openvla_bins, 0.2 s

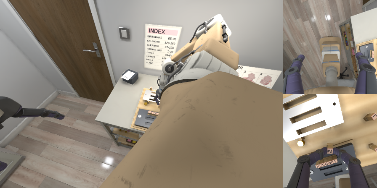R 132 75 725, 0 64 77, 80 46 -39, 8, tips 0 -12 146, 0 13 147. L -290 118 277, 0 64 77, 50 -66 56, 126, tips 0 75 146, 0 -74 147. Base. Head -60 50. Camera 697, 0 -64 -77

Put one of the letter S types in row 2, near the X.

99 135 108 128 181 193 0 128 129 128 128 128 128 128 128 128 128 128 128 255 128 128 128 128 128 128 128 128 128 128 128
